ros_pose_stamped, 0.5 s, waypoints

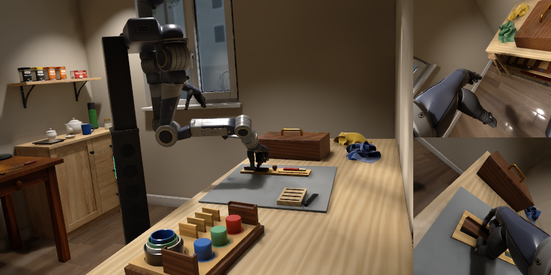R 395 -215 19, 4 -3 -100, 76 65 1, 17, tips 17 25 106, 18 68 109, 6 45 62, -10 43 56, -22 42 51. L 306 335 264, 0 0 -100, -97 -25 0, 96, tips 15 12 123, 21 -106 124, 4 -106 125, -13 -107 122, -28 -104 102. Base. Camera -220 -1501 432, 29 94 -18, 95 -31 -9
right_pose: {position: {x: 0.3946, y: -0.2150, z: 0.0189}, orientation: {x: 0.421, y: 0.907, z: -0.006, w: 0.024}}
right_gripper: {position: 0.0165}
right_thumb: {thumb_x: 0.0170, thumb_y: 0.0249, thumb_z: 0.1064}
right_index: {index_x: 0.0179, index_y: 0.0679, index_z: 0.1087}
right_middle: {middle_x: 0.0065, middle_y: 0.0449, middle_z: 0.0625}
right_ring: {ring_x: -0.0105, ring_y: 0.0429, ring_z: 0.0557}
right_little: {little_x: -0.0221, little_y: 0.0418, little_z: 0.0507}
left_pose: {position: {x: 0.3061, y: 0.3345, z: 0.2641}, orientation: {x: 0.790, y: -0.613, z: -0.001, w: 0.001}}
left_gripper: {position: 0.0960}
left_thumb: {thumb_x: 0.0150, thumb_y: 0.0120, thumb_z: 0.1231}
left_index: {index_x: 0.0211, index_y: -0.1057, index_z: 0.1242}
left_middle: {middle_x: 0.0040, middle_y: -0.1062, middle_z: 0.1253}
left_ring: {ring_x: -0.0126, ring_y: -0.1069, ring_z: 0.1215}
left_little: {little_x: -0.0282, little_y: -0.1044, little_z: 0.1022}
base: {forward: 0.0000, left: 0.0000, turn_left: 0.000}

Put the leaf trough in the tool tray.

right_pose: {position: {x: 0.3951, y: -0.2156, z: 0.0149}, orientation: {x: 0.421, y: 0.907, z: -0.002, w: 0.001}}
right_gripper: {position: 0.0022}
right_thumb: {thumb_x: 0.0170, thumb_y: 0.0279, thumb_z: 0.1054}
right_index: {index_x: 0.0189, index_y: 0.0589, index_z: 0.1037}
right_middle: {middle_x: 0.0065, middle_y: 0.0450, middle_z: 0.0625}
right_ring: {ring_x: -0.0098, ring_y: 0.0432, ring_z: 0.0557}
right_little: {little_x: -0.0214, little_y: 0.0409, little_z: 0.0513}
left_pose: {position: {x: 0.3063, y: 0.3342, z: 0.2641}, orientation: {x: 0.789, y: -0.614, z: -0.001, w: 0.000}}
base: {forward: -0.0004, left: -0.0003, turn_left: 0.000}
